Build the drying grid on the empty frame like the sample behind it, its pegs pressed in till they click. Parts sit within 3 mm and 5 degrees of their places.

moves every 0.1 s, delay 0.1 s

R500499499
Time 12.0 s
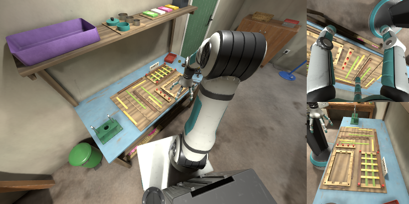C555 R556655385500600500404500473158t500410647i585472647m553573647r447573647l415472647e542532304

B503497500
B509490500
B519480500
R503501502 B528470500
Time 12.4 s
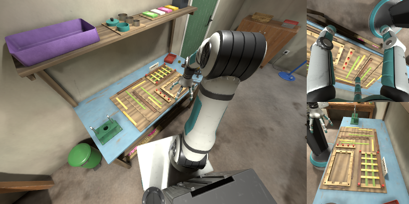C555 R556654385500600500404500473158t500410647i585472647m553573647r447573647l415472647e542532304

B535462499
B540457499
B543454499
B543454500
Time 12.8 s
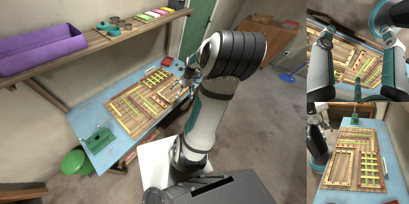C555 R556654385500600500404500473158t500410647i585472647m553573647r447573647l415472647e540532301

B540457500
B536462499
B530468499
B522476500
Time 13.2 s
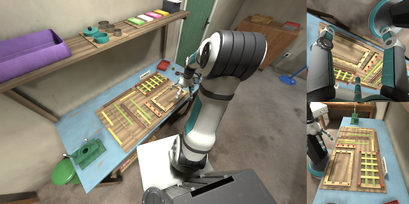C555 R556655385500600499404500473158t500410647i585472647m553573647r447573647l415472647e540532301

B513486500
hold
hold
hold
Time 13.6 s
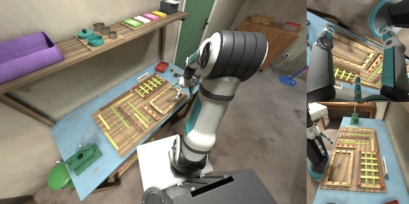C555 R555655384500600500404500473158t500410647i585472647m553573647r447573647l415472647e541532302

hold
hold
hold
hold
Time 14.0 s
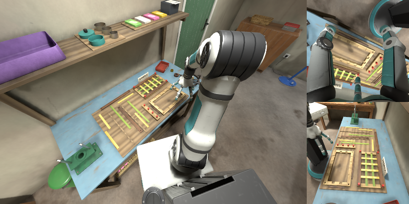C555 R556655385500600500404500473158t500410647i585472647m553573647r447573647l415472647e542532304

hold
hold
Ri503499499l497499499
Ri512496494l488496494
Ri519494489l481494489
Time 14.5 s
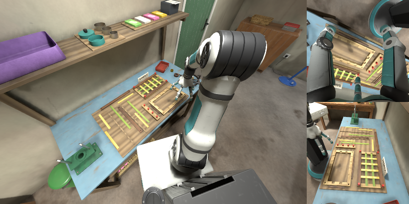C555 R556655385500600500404500473158t500410647i587472646m553573647r447573647l413472646e542532304

Ri516495490l484495490
Ri513496491l487496491
Ri510497492l490497492
Ri508497493l492497493
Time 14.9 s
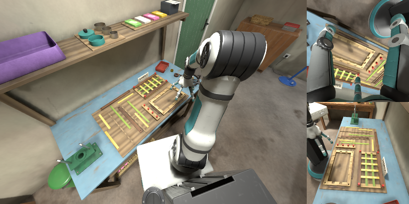C555 R556655385500600500404500473158t500410647i606465635m553573647r447573647l394465635e542532304

hold
R500500499t500501500m499499500r501499500
R493503498500499500500t500504500i501500499m497496500r503496500l499500499
R484507498500498500500t500508500m496494500r504494500
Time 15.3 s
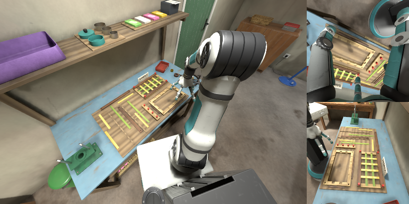C555 R555655385500600500404500473158t500411647i612463629m552572647r448572647l388463629e542532304

R472513497500496500500t500510500m495493500r505493500
R463519497500494500500t500510500m494492500r506492500
R456523497500493500500t500508500m494492500r506492500
R452525496500493501500t500506500m494491500r506491500
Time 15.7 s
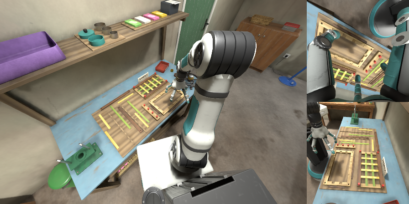C555 R542661384501600499406500466138t500423647i613463629m545562647r455562647l387463629e539533306

R451525496501493501500t500505500m494491500r506491500
R451525495501493501500t500506500m494491500r506491500
R451525495500493500500t500507500m493491500r507491500
R451525496500493500500t500507500m493491500r507491500
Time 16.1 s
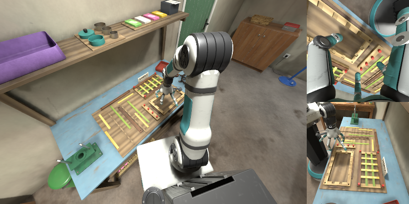C555 R521673383500600500410500457115t500431647i613463629m538552647r462552647l387463629e532536312

R451526497500492501500t500508500m493491500r507491500
R452526496500492501500t500508500m493491500r507491500
R452525496501493501500t500508500m493491500r507491500
R452525496501493501500t500508500m493491496r507491496
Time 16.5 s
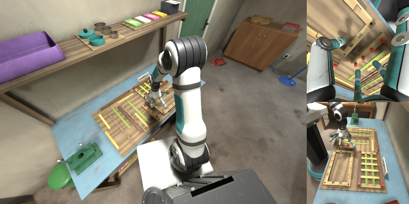C555 R501684381501600499415500447091t500441647i613463629m530541647r470541647l387463629e522542319

R452525496500493501500t500509500m493490492r507490492
R452526496500493501500t500510499m493491488r507491488
R454525496500493501500t500510497m494491489r506491489
R456524496500493501500t500511494m494492494r506492494
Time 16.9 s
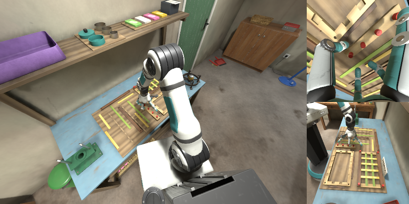C555 R480695380501600500421500438062t500452646i613463629m520528637r480528637l387463629e510550325

R461521497501494501500t500511491m494492498r506492498
R467518497501495501500t500511489m496495499r504495499
R474517497500496501500t500510492m497496499r503496499
R481511498500497501500t500510496
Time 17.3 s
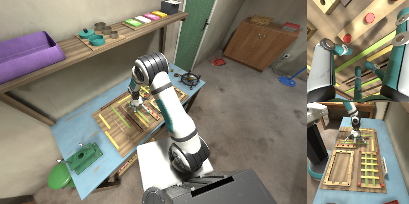C555 R464704379501600500427501432039t500467635i613463629m514520633r486520633l387463629e499559328

R490505499t500508499
Rt500498502m499499499r501499499
Rt500499498i498501502m496494496r504494496l502501502
R502499499t500503499i501500500m501500500r499500500l499500500
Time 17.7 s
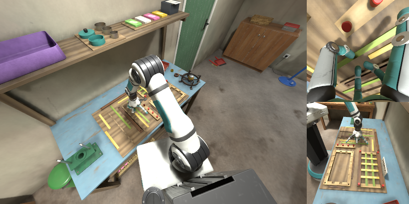C555 R459707379500600500428500430032t500473634i613463629m513518632r487518632l387463629e495562329

Rm501501501r499501501
hold
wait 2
R502498499
hold
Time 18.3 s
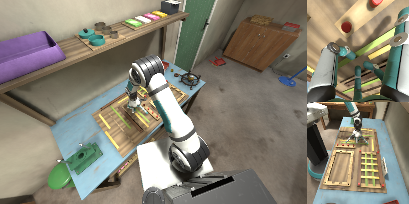C555 R459707379500600500428500430029t500477632i613463629m513518632r487518632l387463629e495562329

R502498499
hold
hold
R501505499
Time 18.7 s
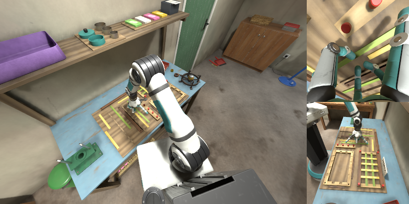C555 R460706378500600500428500430029t500477632i613463629m513518632r487518632l387463629e496562329

R501511500
R501515500
R501515500
R501513499
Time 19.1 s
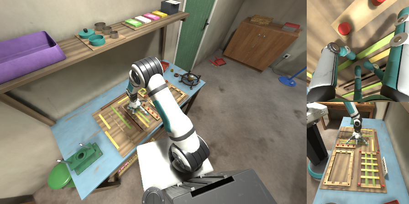C555 R460711378500600500428500430029t500477632i613463629m513518632r487518632l387463629e494565330

R501509500
hold
R502502499
Rm502501502
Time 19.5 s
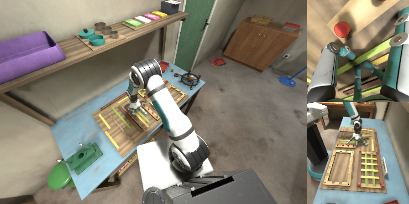C555 R460714379500600500428500431028t500477632i613463629m512518631r487518632l387463629e493567332

Rt500501500m501500502r501499500
Rt500505500m499498501r503496500
R502502498m499497501
Rt500505500m498497501r503496500
Rt500505500r503496500
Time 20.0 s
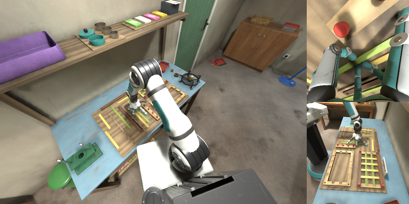C555 R459714379500600500428499431021t500481632i613463629m511516631r489515632l387463629e493567332

Rm498497501r503496500
Rt500500499m501501501r500499500
Rt500502498i498500502m500499499r501498498l502500502
R502502499t500503497i494502505m499498498r501497497l506502505
R502498499i494502505l506502505
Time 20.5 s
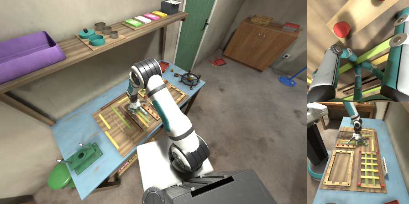C555 R459714379500600500428499430018t500483632i613463629m510514631r491514633l387463629e493567332

R502494499i494502505l506502505
R501489499t500503499i494502505l506502505
R501484499i494502505l506502505
R501483499i494502504l506502504
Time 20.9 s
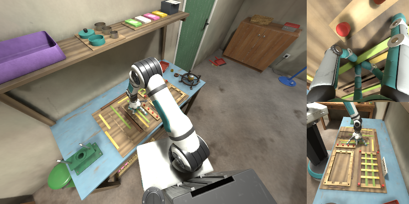C555 R460711378500600500428500430017t500484632i605466636m510514631r491513632l395466636e494566331

R501486499i495502504l505502504
R501492499
Rt500503498i497501502l503501502
Ri501499499l499499499
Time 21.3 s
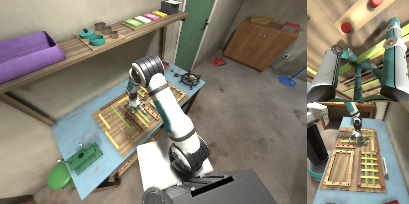C555 R460707379500600500428500430017t500484633i600468640m510514631r491513632l400468640e495562329

hold
Ri500500499m500498499l500500499
R502505500
R502512500i497501502l503501502
R501514499i495502503l505502503
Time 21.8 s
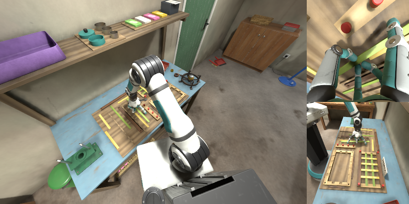C555 R460708379500600500428500430017t500484633i598468640m510514631r491513632l402468640e495563329

R501511499500499500500
R501507499
R501504500t500502499i498500501r501498499
Rt500501500i499500501m500499500r500499500l501500500
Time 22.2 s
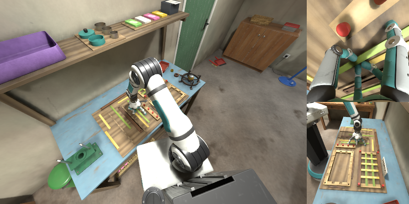C555 R460713379500600500429500430017t500484633i596470642m509514631r491513632l405469642e494566331

Rt500499500i499500501m501500500r500501500l500500501
Rm501501500r499501500l500500501
Rt500499500i498500501l500501500
Rt500498500m501502500r499501500l501501500
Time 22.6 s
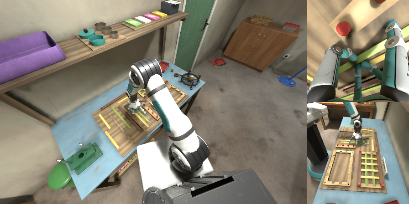C555 R460713379501600501429501430018t500483633i597469641m510514631r491514633l405469643e493566331

Rt500496500m502503500r498503500l500501500
Rt500493500i503498498m504506501r496506500l495499497
Ri510496493r496505500l491498494
Ri511495491m502503501l483495487
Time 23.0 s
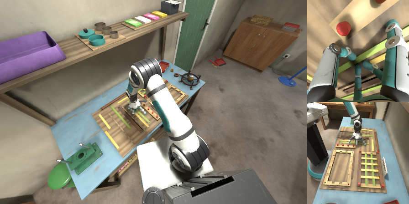C555 R459713379501600501429501430026t500479633i598469641m512517631r488517633l404469642e493566331

Ri510496492l485496488
Ri509496491l488496489
Ri505498495l496498496
R501495498i502500498m501500501l500499500
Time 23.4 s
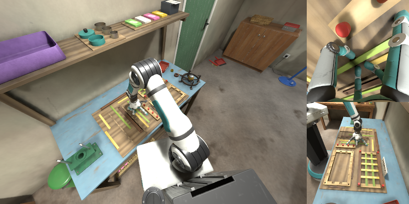C555 R460714379500600500429500430033t500475633i610464631m514520632r486520633l387464629e494567331

R501491499
R501487499
R501485500l501501501
R501485500
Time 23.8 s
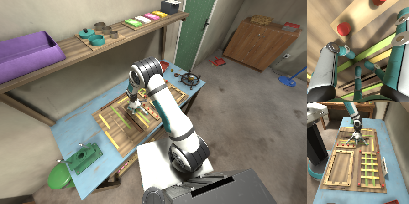C555 R460711378500600500429500430034t500475633i613464629m515520633r486520633l387463629e494565330

R501486499
R501491499
hold
hold
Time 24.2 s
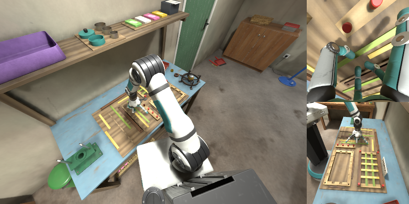C555 R460706378500600500429500430034t500475633i613464629m515520633r486520633l388464629e496561328

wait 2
Rt500501499m499499499r500499499
R501500499t500503498i498501502m498497498r501497498l503501503
Rt500501500i500499500m499499500r500499500l499500500
Rt500502499i498500502m499498499r501499499l502500502
Rt500502499i495502505m499498499r502498499l505501504
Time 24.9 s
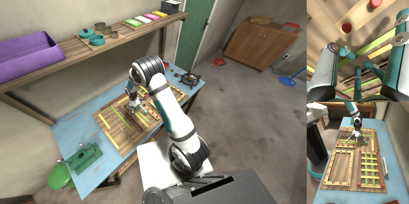C555 R460706378500600500429500430030t500477632i612464630m514519632r486518632l388464630e496562328

Rt500500501i501500499m500500501r500500501l499500499
R501500500
R501505500i503499497m500501501l496499497
R501511499l496499496
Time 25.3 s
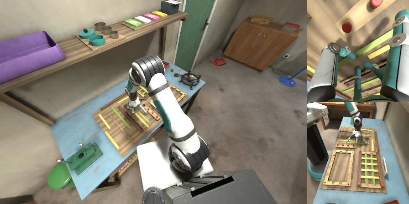C555 R460706379500600500429500430029t500478632i611464631m513518633r487518632l391465633e496562329

R501515499
R501516499l498499498
R501513499
R501509500
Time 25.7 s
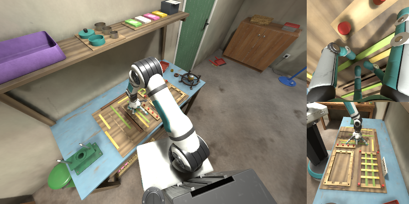C555 R460712378500600500429500430030t500477633i613463629m513519633r486518633l387464629e494566331

R501504499
hold
Rm502501501
Rt500502500m501500501r501499500
Rt500505500m499497501r503496500
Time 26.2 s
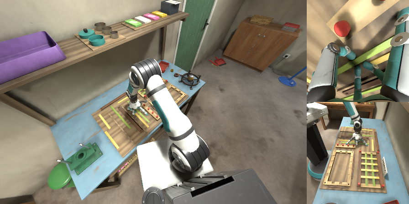C555 R459714379500600500429500430029t500477633i613463629m512518631r486518633l387463629e493567332

Rt500505500
Rt500505500m498497501r503496500
Rt500505500m498496501r503496500
Rt500505500r503496500
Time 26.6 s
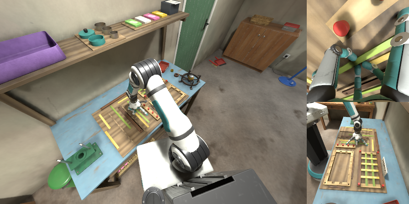C555 R459714379500600499429500430019t500483633i613463629m511515632r489514633l387463629e493567332

Rt500501499m501500500r501499499
Rt500502497i499500501m500499498r501498497l501500501
R502502499t500503496i494502505m499497497r502496496l504501504
R502498499t500503498r502497498l506502506
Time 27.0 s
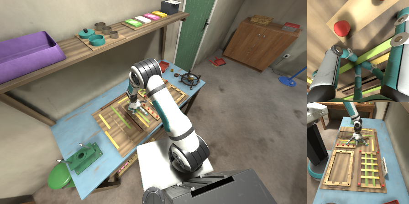C555 R459714379500600500429500430018t500484632i612464630m510515632r490514633l387463629e493567332

R502494499i494502505m499498499l507502506
R502488499i494502505r501497499l507502505
R501484499t500503498i494502505
R501484499i494502504m499498499r500498499l501501501
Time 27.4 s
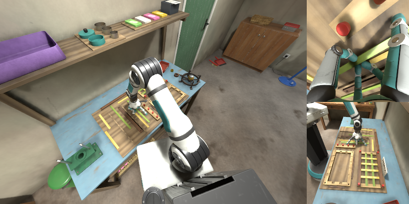C555 R460711378500600500429500430016t500484632i604466636m510514632r491513632l398467638e494566331

R501486499i494502504l499500499
R501491500i495502503
Ri495502503
hold
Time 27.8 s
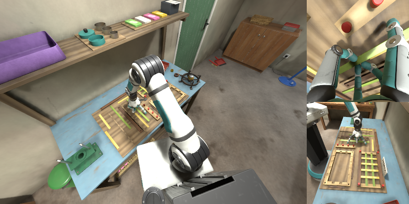C555 R460707379500600500429500430016t500484632i598468641m509514631r491513632l402468641e495562329

Ri496501502m500498499
R502498499500501500500
R507492501500503500500
R514486504500507500500
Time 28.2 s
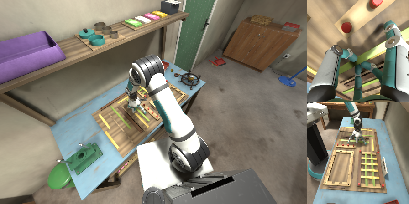C555 R460706378500600500428500431016t500484632i594470643m510514631r491513632l403468642e495562329

R525482508500512500500
R535481512500517500500
R543483514500522500500
R547485516500525500500
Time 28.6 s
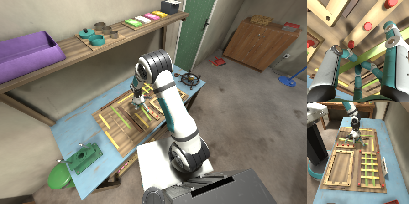C555 R471699383500600500416500446016t500484632i593470643m510513631r491513632l403468642e502557328

R549488516500525500500
R549490517500525500500
R550492517500526500500t500504497r499498500
R550494517500526499500
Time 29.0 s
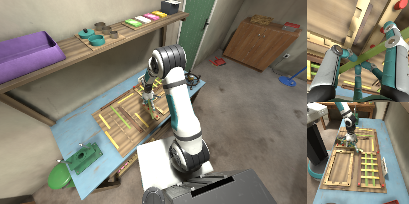C555 R491695390500600500402500481016t500484632i593470643m510513631r491513632l403468642e513553330

R549495517500525499500
R549497517500525500500
R549499517500525500500
R550501516501525499500
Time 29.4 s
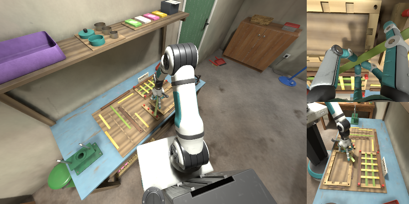C555 R512694397500600499402500519016t500485632i593470643m510513631r491513632l403468642e523553333

R549503517501525499500
R547505516500525500500
R543507515500523500500
R539509512500520499500
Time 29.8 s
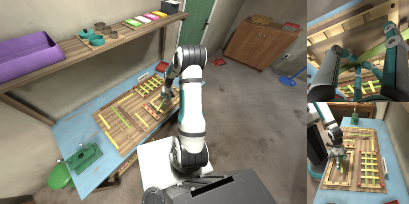C555 R532695405500600500415500553016t500485632i593470643m510513631r491513632l403468642e533556337

R531513510500515499500
R523516508501512500500
R514517504501507500500
R506515501
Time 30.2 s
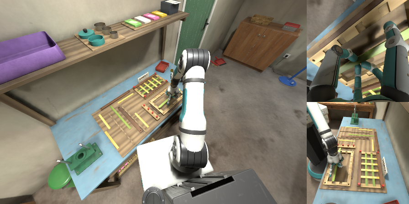C555 R544702409500600500429500570016t500485632i593470643m510513631r491513632l403468642e540562341

R501508500
R500502499
hold
R500499499500501500500
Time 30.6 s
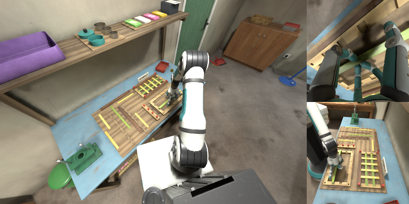C555 R545705409500600500429500571016t500485632i593470643m510513631r491513632l403468642e541564343

hold
hold
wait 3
R500499498
hold
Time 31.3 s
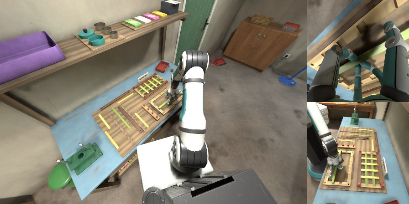C555 R544705409500600500430500571016t500485632i593470643m510513631r491513632l403468642e541564344

R500499499
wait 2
R499504500
R498508500501499500500
R498509499
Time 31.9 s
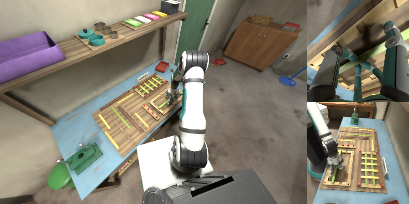C555 R544706409500600500430500571016t500485632i593470643m510513631r491513632l403468642e541565344

R499506499
R501504500
R503503500
R503503498
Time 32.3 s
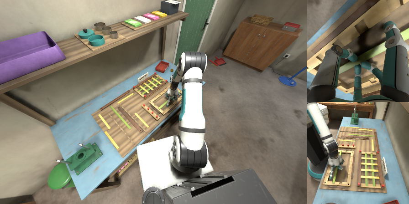C555 R544709410500600501429500571015t500485632i593470643m509513631r491513632l403468642e540567345

R502503497
R501503498
R500503499t500503498m500498499r499499500l496499497
Rt500501499m500499499l499500499
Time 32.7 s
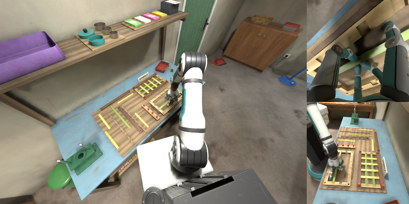C555 R544711409500600501429500571016t500485632i593470643m509514631r491513632l403468642e541568346

Rt500499500m501500500r500501500l499500500
Rm501501500
Rt500499500m501501500r499501500
Rt500498500m501501500r499501500
